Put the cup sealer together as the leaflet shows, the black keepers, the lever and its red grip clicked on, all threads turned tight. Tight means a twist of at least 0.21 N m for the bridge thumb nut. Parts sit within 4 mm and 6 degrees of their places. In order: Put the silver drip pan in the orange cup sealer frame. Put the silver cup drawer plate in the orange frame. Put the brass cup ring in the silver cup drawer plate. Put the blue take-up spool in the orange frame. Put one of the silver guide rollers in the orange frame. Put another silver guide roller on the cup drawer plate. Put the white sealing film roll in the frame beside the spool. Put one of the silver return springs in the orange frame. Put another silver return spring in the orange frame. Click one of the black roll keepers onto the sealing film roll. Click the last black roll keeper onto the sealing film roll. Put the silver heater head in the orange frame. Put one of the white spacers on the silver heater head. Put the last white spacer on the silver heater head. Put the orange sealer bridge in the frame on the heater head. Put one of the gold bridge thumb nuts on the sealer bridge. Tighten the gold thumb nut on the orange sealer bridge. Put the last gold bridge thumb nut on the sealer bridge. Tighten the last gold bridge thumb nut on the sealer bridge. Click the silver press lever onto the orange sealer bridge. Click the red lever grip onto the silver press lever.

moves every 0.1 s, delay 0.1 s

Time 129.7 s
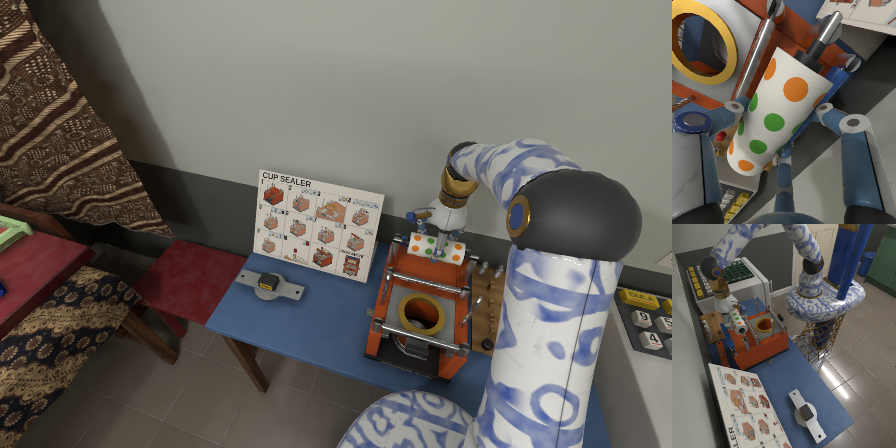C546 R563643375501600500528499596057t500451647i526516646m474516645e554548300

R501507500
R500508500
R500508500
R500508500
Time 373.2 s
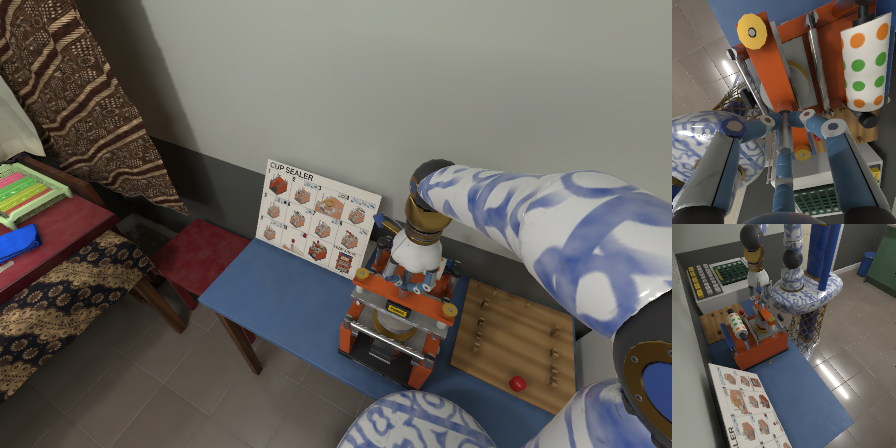C546 R535627335500600500597500523007t500490645i511507646m490506645e545531261

hold
R500496500
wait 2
R500497501t500512493i484491490m516491490
Rt500501500i499500500m501500500
Rt500499500i501500500m499500500
R500494500t500499499i501501499m499501499
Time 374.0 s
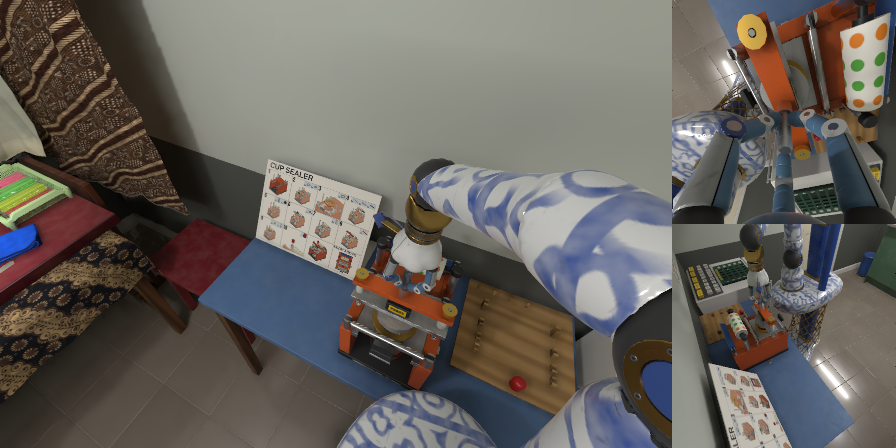C546 R535627336500600500597500523009t500488646i511507646m489506646e545531262

R500480500t500499499i501501499m500501499
R501466500t500498499i502501499m499501499
R501463500t500490501i507504501m493504500
R503467499t500485501i512507501m487507500
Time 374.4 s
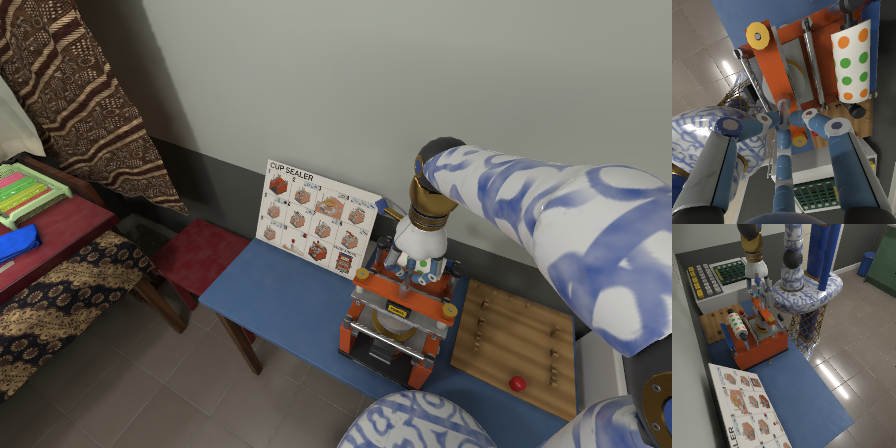C546 R536616336501600501597499523015t500485645i514508645m487508646e544531258

R514481498t500482501i516509501m484509501
R527495495i511506500
R539509492
R546519489
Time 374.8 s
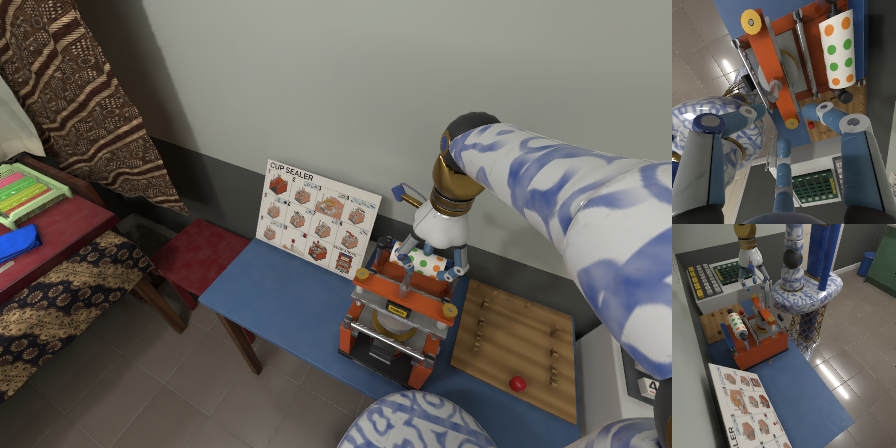C546 R544610334500600500597500523050t500467647i528517647m472517647e544530254

R548525488500500499500
R546528488i501500500
R544532487
R543534486
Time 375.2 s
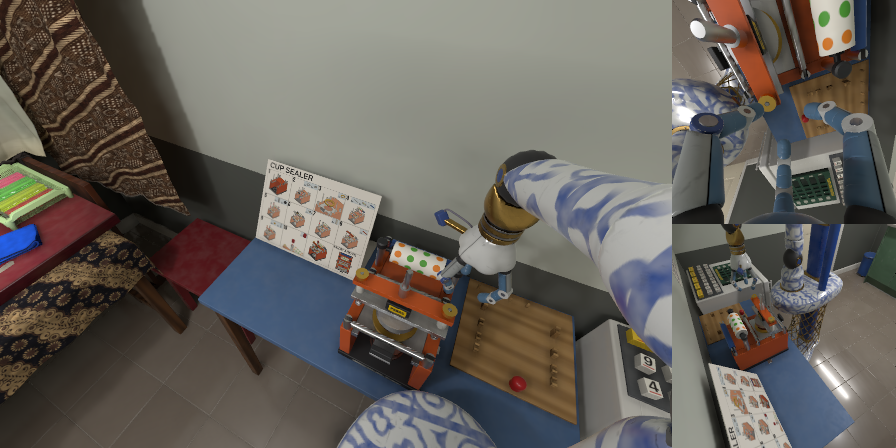C546 R564621329500600500597500523053t500466647i530517646m470517647e546530254

R542535486
R540536486
R538538486
R537539486
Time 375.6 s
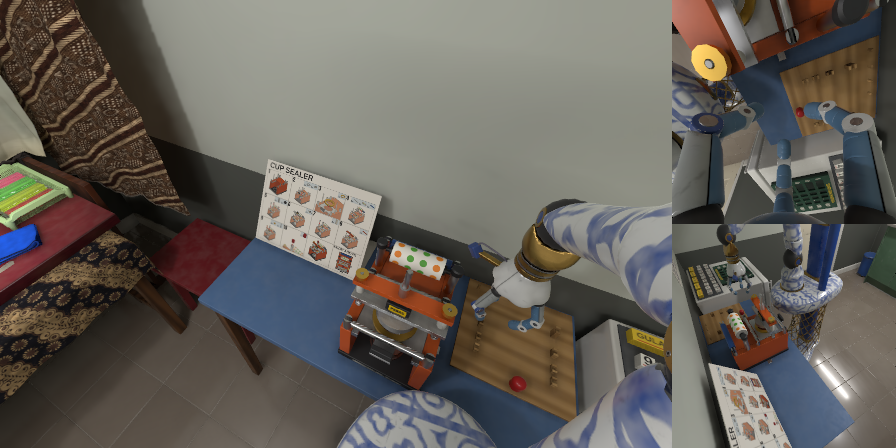C546 R583637323500600500597500524053t500466647i530517646m470517647e551531261

R536540486
R536542486
R534543486
R532544485
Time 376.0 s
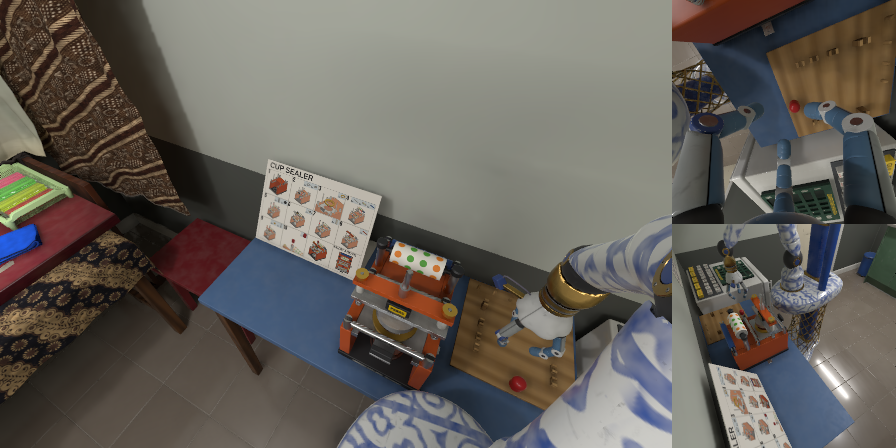C546 R599655317500600500597500524053t500466647i530517646m470517647e560535271

R530545485e537519521
R529546486
R525547487500500500500
R520547490
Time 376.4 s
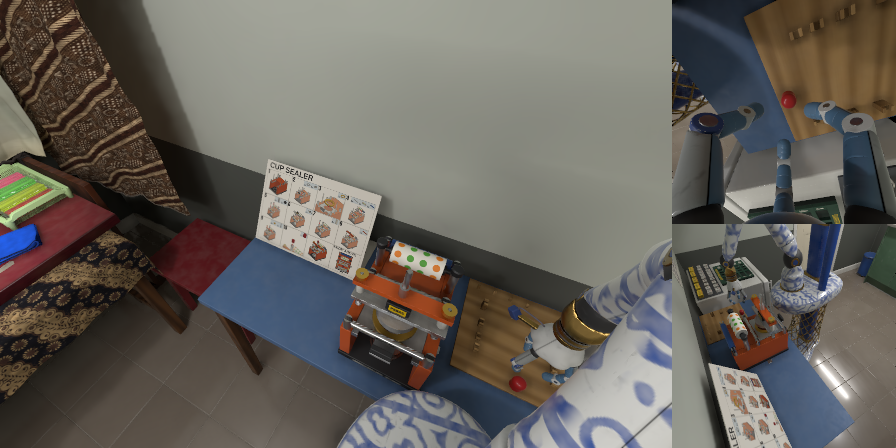C546 R612675311500600500597500524053t500466647i530517646m470517647e576543282

R511540494
R503529498
R500516500
hold
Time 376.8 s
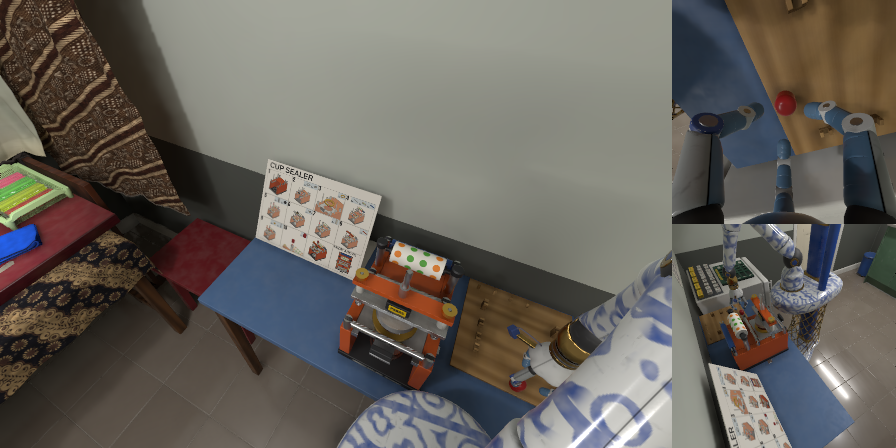C546 R616691309499600499597501524053t500466647i530517646m470517647e589554288

hold
hold
hold
R500510501t500505500i496498500m505497500
R500520502501500499500
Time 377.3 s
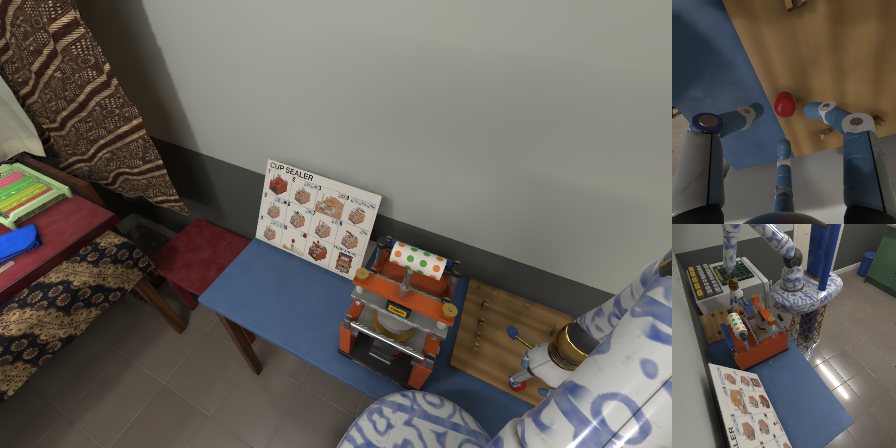C546 R616691309500600500597500524053t500466647i530517646m470517647e590554289

R500523502t500505500i496498500
R500520501t500505500i496498500m505497500
R500516500t500505500i496498500m505497500
R500512500t500505500i496498500m505497500
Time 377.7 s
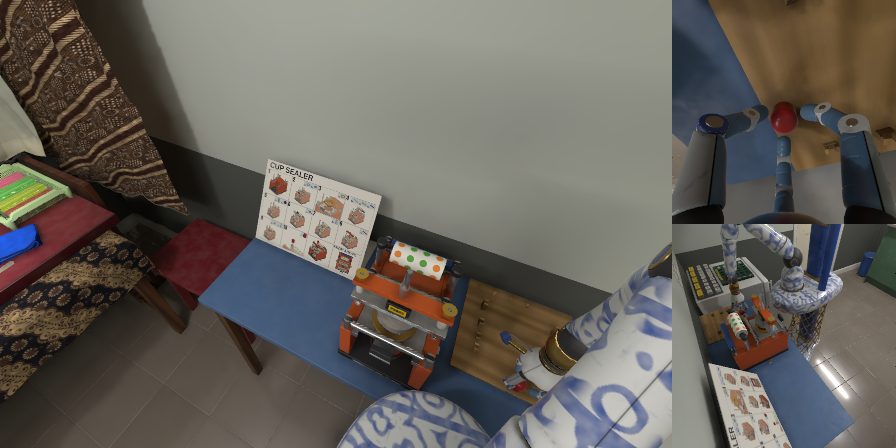C546 R616700309500600501597499524042t500472647i526515646m475514647e594561292

Rt500505500i496498500m505497500
Rt500505500i496498500m505497500
Rt500505500i496498500m505497500
Rt500505500i496497500m505497500
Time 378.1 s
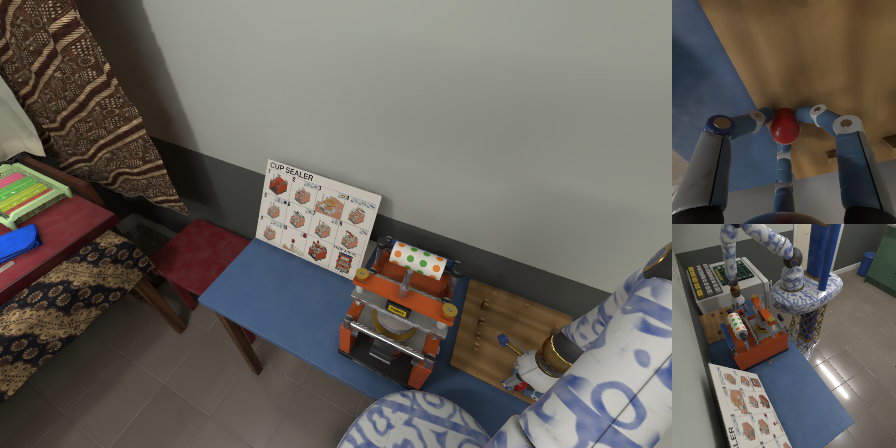C546 R616704310501600501597499524029t500478647i521512646m481511647e596563293

Rt500505497i493496497m507496496
Rt500514492i482489489m519489488
Rt500523487i472483481m529483479
Rt500524486i470483479m530483478
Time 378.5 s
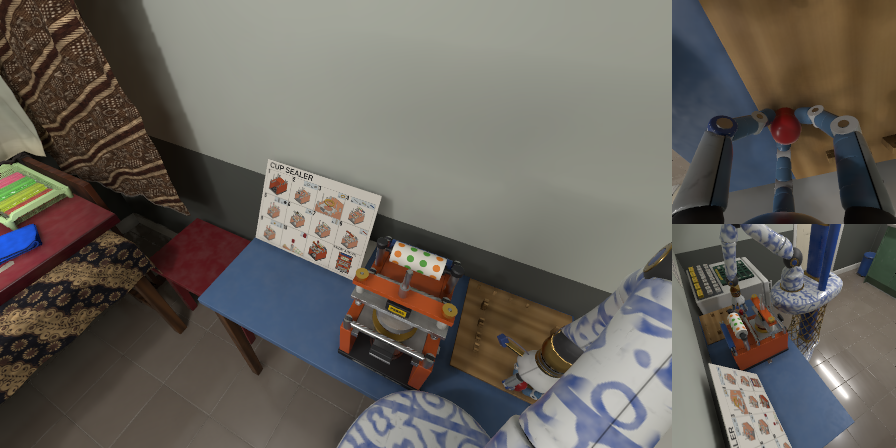C546 R616703309501600501597499524024t500481646i519511646m484509646e596563293

R500498500t500521489i474485483m526486482
R500485500t500516492i479488488m521489487
R499471501
R494459505i479487488m522489487
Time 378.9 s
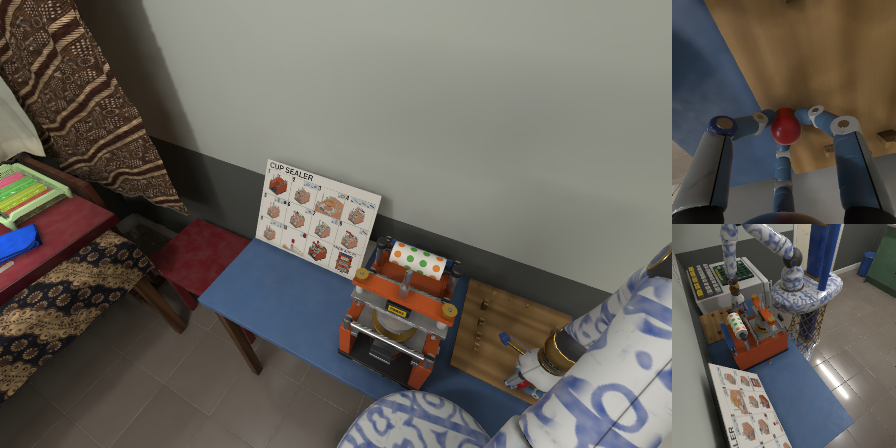C546 R616701309501600501597499524024t500481645i519511646m484509646e594561292

R488453510t500518491i476485486m525488485
R482452514t500521489i473484483m527486482
R477454516t500523488i471483480m530485479
R474456517499500501500
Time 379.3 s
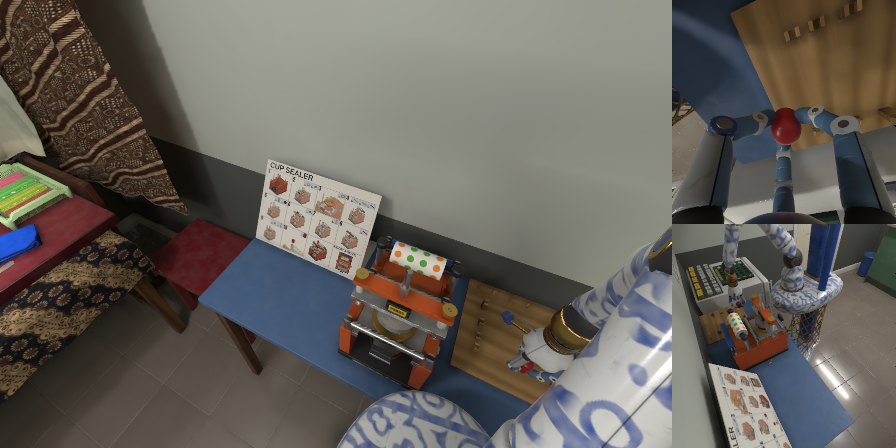C546 R611681313501600501597499524023t500481645i519511646m484509646e580548287

R472456518
R470457517
R468458517
R467459516
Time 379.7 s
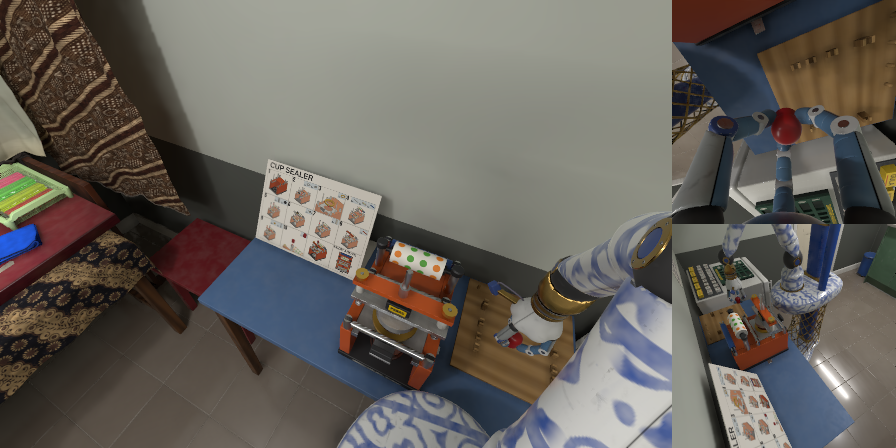C546 R597660321501600500597499524023t500482645i519511646m484509646e564538279

R466460516
R465461515
R463461514
R462462514
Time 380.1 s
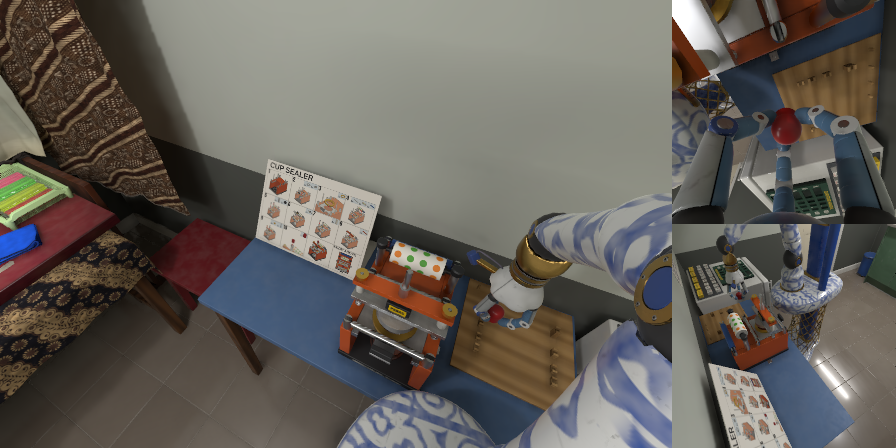C546 R582642327501600500597499524023t500482645i519511646m484509646e554533268

R461463513
R461463512
R460464511
R457466510t500522488i470482479m530485479
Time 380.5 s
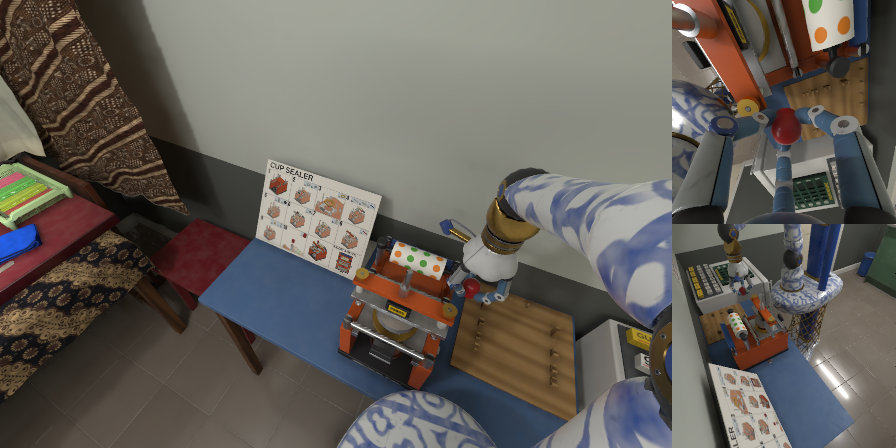C546 R567628332501600501597498523023t500482645i519511646m484509646e548531260

R456468508499500501500
R456469506
R457473505
R463481503
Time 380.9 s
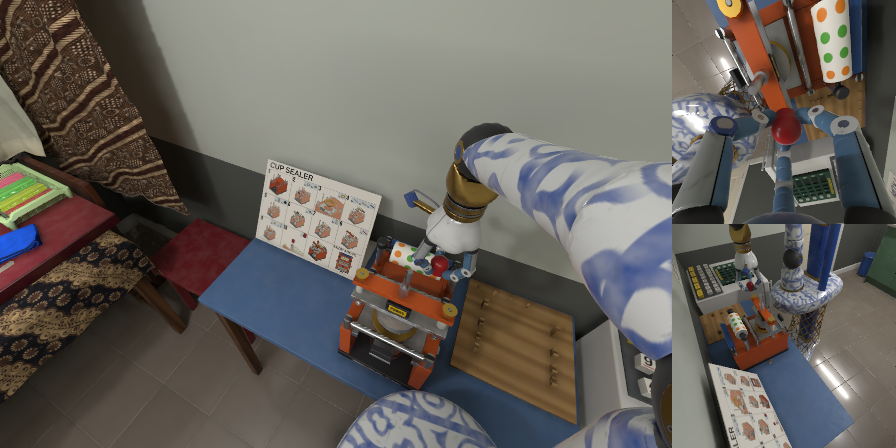C546 R546612335501600500597499523023t500482645i519511646m484509646e545531256

R473491501
R485503500t500520490i473484482m528487482
R495511500t500517492i475485485m525489485
R499509500t500515493i478487487m522491487
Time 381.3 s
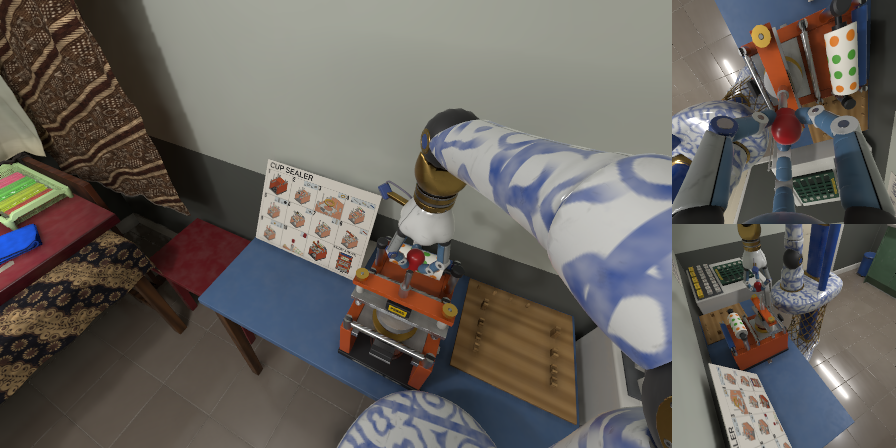C546 R536609336501600500597499523023t500482645i519511646m484509646e544531256

hold
hold
R500500500
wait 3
R500501499
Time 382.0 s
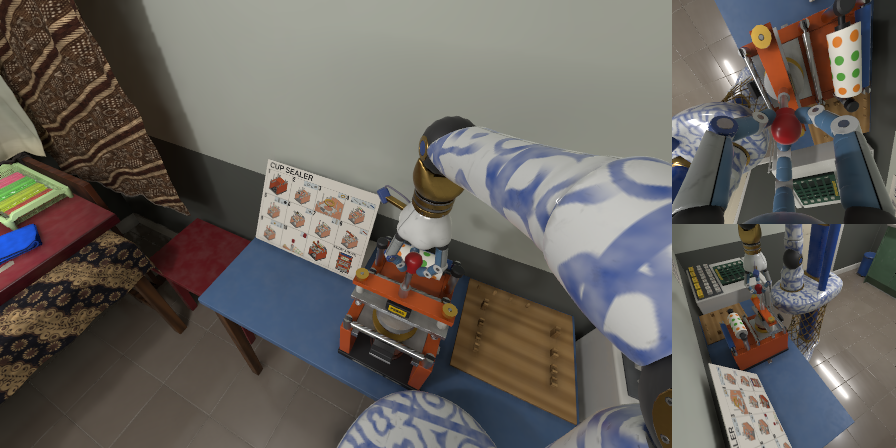C546 R536612336501600500597499523024t500481646i519511646m484510646e544531257

R499503498501500500500
R499506498
R499509499
R500509500
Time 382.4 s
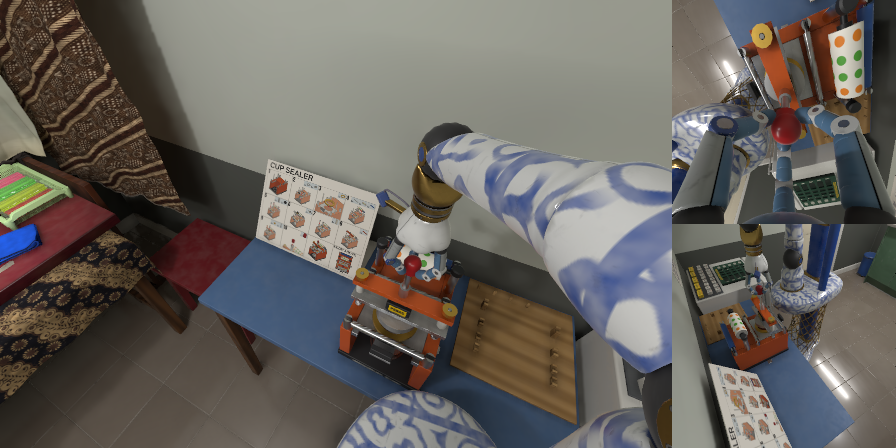C546 R536614335501600501597499523024t500481646i519511646m484510646e544531256

R500509500
R500509500
R500509500
R500508500
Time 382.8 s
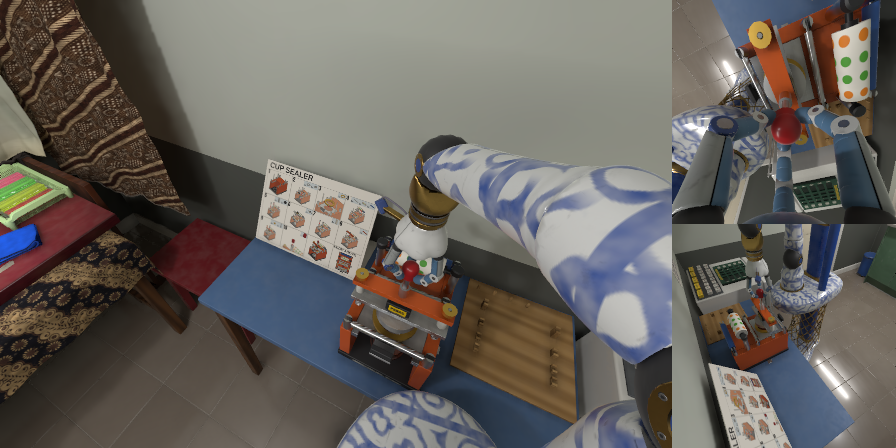C546 R535618335501600500597499523024t500481646i519511646m484510646e544531257

R500509500t500517492i476487486m523490487
R500511500t500519490i473485483m526488484
R500511500t500522488i472484482m528484481
Rt500522487i471483481m529483479
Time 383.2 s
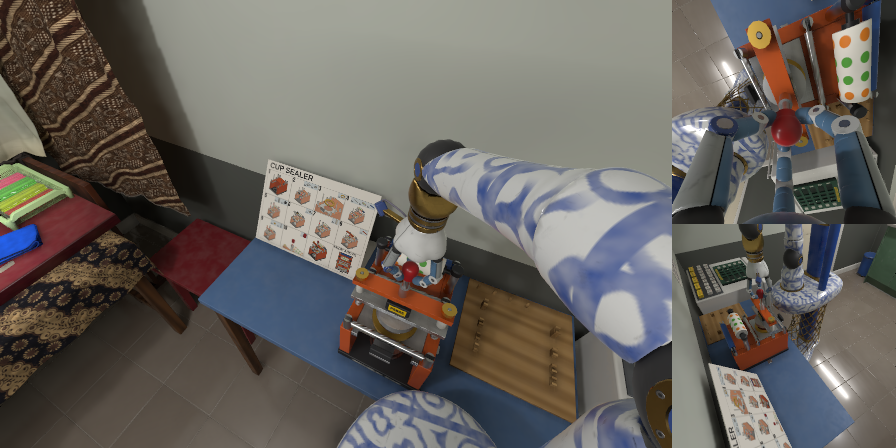C546 R535619335501600501597499523023t500482645i519511645m485510645e544531258

Rt500522488m528483480
R500506501
R500502501
R500499501
R500497501
